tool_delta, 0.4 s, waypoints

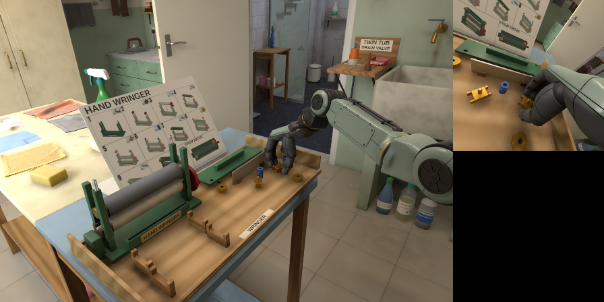R 146 473 832, -12 99 -7, -50 0 87, 37, tips 20 28 148, 31 84 150, 8 84 149, -13 48 80. Base. Camera 1282, -2 45 89, 100 4 0

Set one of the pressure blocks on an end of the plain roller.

R500500500500500500490t500507500i500494500m500493500r500501500 B500500500
